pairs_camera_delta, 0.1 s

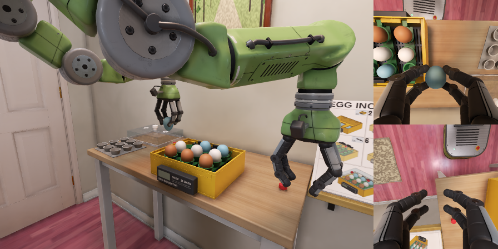R 235 115 385, 1 98 21, -73 -14 67, 31, tips 18 -24 147, 18 23 147, -18 24 147, -18 -24 147. L -73 -10 769, -1 98 22, -78 -15 61, 25, tips 19 21 146, 18 -20 146, -18 -18 145, -18 18 145. Base. Camera 320, 0 -98 -21

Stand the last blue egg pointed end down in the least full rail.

R: position x=+0 y=+0 z=+0 rotation rx=+0.1 ry=+0.0 rz=+0.0 grip=+1 thumb thumb_x=+0 thumb_y=+0 thumb_z=+0 index index_x=+0 index_y=+0 index_z=+0 middle middle_x=+0 middle_y=-1 middle_z=+0 ring ring_x=+0 ring_y=+1 ring_z=+0 | L: position x=+53 y=+3 z=-22 rotation rx=-0.2 ry=-0.5 rz=-0.5 grip=-15 thumb thumb_x=-1 thumb_y=-9 thumb_z=-3 index index_x=+0 index_y=+15 index_z=-5 middle middle_x=+0 middle_y=+11 middle_z=-4 ring ring_x=+0 ring_y=-12 ring_z=-5 | base forward=+0 left=+0 turn_left=+0.0
